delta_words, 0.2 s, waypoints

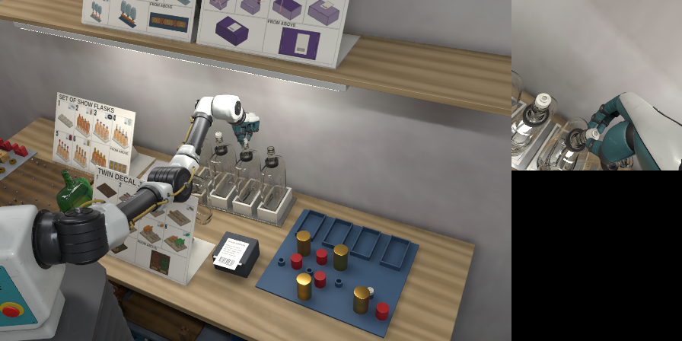R -121 1023 1373, 0 100 0, 42 0 91, 12, tips 14 32 124, 23 59 126, 5 60 125, -10 43 56, -22 42 51. Base. Camera 1328, -5 65 76, 100 8 0

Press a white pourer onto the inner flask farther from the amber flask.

R away 1 tipaway 0 close 12t501507498i500496499m500496499r500500500l500500500 B500500500
